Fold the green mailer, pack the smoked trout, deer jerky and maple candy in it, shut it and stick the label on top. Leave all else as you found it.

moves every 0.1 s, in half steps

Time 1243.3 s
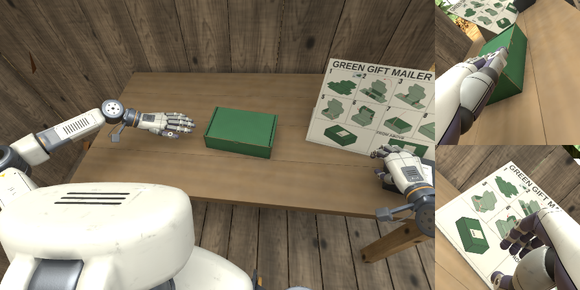C553 R599654339508577563494437577031t515524624i521569625m504570625r487570622l473573609e592618210 L435665386534594501406534499029t555396574i527358599m504347602r482355597l460377585e341616331

R557504406527536503500e448500413 Li500498497
R547500409524534503500e446500424
R540498414522532502500
R529498424520526503500
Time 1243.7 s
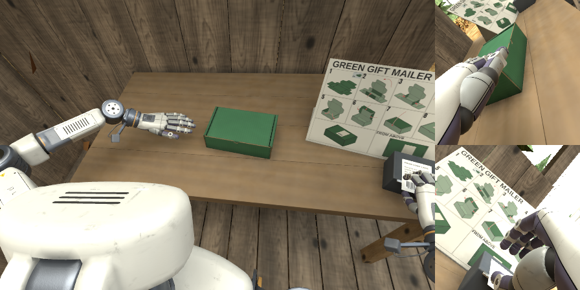C553 R610653321524565573514424563031t515524624i521569625m504570625r487570622l473573609e580618193 L435665386534594501406534499028t555396574i527358600m504347602r482355597l460377585e341616331

R520498435518522502500
R514498447515518502500
R509498463512514500500
R505498477
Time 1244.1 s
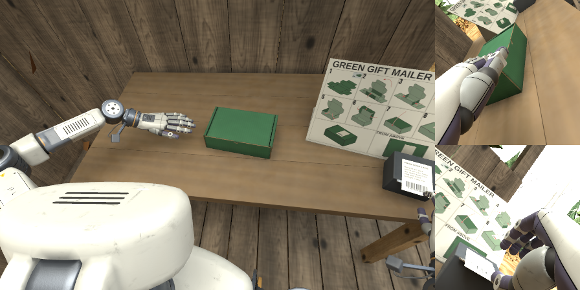C553 R614652309533556576522417552031t515524624i521569625m504570625r487570622l473573609e573619186 L435665386534594501406534499028t555396574i527358600m504347602r482355597l460377585e341616331

R504500490502504501500
R502500497500502500500
hold
hold
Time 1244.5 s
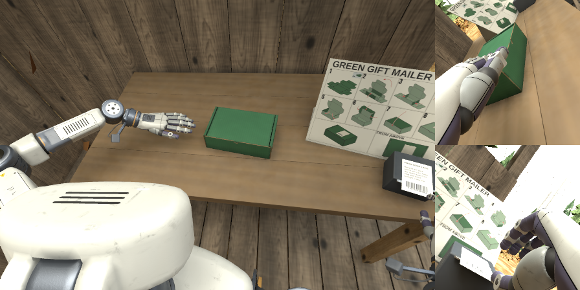C553 R614652308534556575523417551031t515524624i521569625m504570625r487570622l473573609e572618185 L435665386534594501406534499028t555396574i527358600m504347602r482355597l460377585e341616331

R506526513506500499500
R512552526510498495500
R515564533513498494500
R514554530510500495500e541526547
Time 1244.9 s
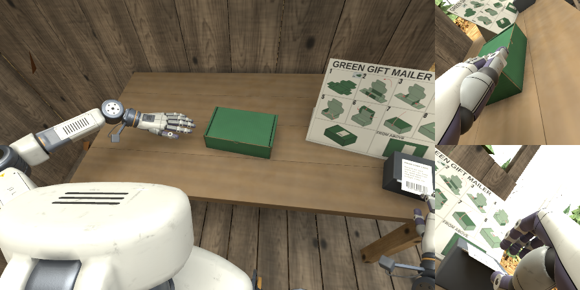C553 R616660312535550579520413546031t515524624i521569625m504570625r487570622l473573609e579622191 L435665386534594501406534499028t555396574i527358600m504347602r482355597l460377585e341616331

R507532519507500497500
hold
hold
hold
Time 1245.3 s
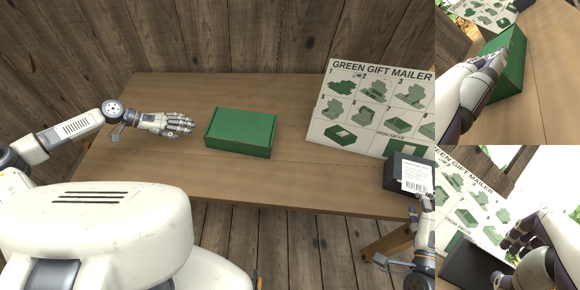C553 R617664314536547581519412543031t515524624i521569625m504570625r487570622l473573609e582624195 L435665386534594501406534499028t555396574i527358600m504347602r482355597l460377585e341616331

hold
hold
R511500521t500504500i500495500m500495500r500495500l500496500
R518502539
R521504546i500494500m500495500r500495500l500495500
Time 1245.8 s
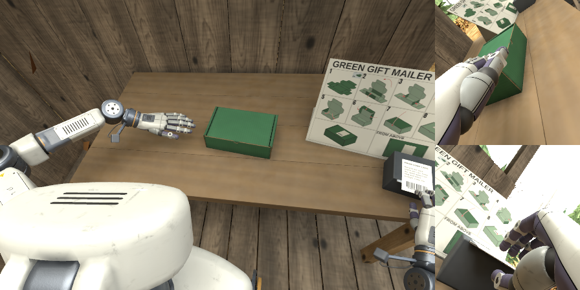C553 R619664318536547581519412543025t515527624i521566626m504567625r487567622l472570609e585624199 L435665386534594501406534499028t555396574i527358600m504347602r482355597l460377585e341616331

R518504539t500503501i500494500m500495500r500495500l500495500
R510500525t500503501i500494500m500495500r500495500l500495500e520492529
R504500512t500504500i500494500m500495500r500494500l500494500e513488520
Rt500506500i500494500m500495500r500494500l500494500e506490509
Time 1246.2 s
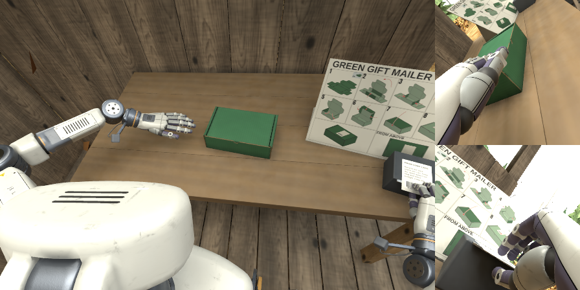C553 R621665324536547580519412543015t515530625i521559626m504561625r487560622l472563610e589623205 L435665386534594501406534499028t555396574i527358600m504347602r482355597l460377585e341616331

Rt500506500i500494500m500495500r500494500l500494500
Rt500505500i500494500m500494500r500494500l500494500
Rt500506500i500499500m500494500r500494500l500494500
Rt499506500i500499499m500495500
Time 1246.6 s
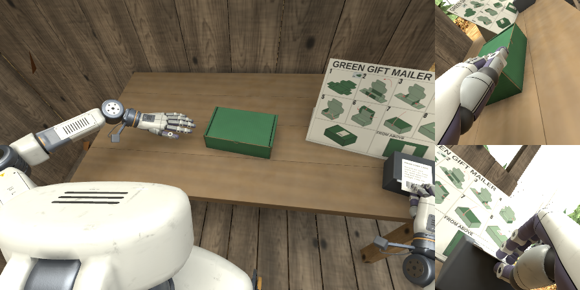C553 R621665324536547581519412543003t516537625i521554627m504554626r487553622l472555610e589623206 L435665386534594501406534499028t555396574i527358600m504347602r482355597l460377585e341616331

Rt499506500i500500499m500499499
Rt500505498i500493498m501497498l501495500
R502502501t501509496i500491498m501495497r500497499
Rt502512495i499489497m501494497r501496498
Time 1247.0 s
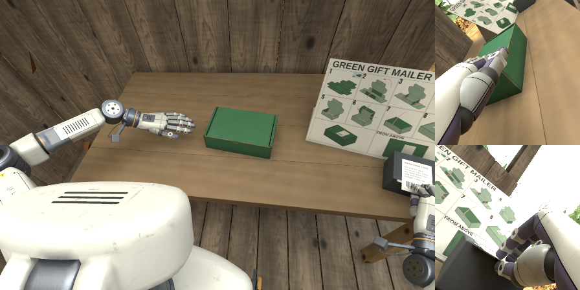C553 R621665324536547581519412543000t515538625i521553626m504554626r487552622l472550610e589623205 L435665386534594501406534499029t555396574i527358599m504347602r482355597l460377585e341616331

R500500500i499491497m500495498
R500486500
R501470498r500498499
R499456494
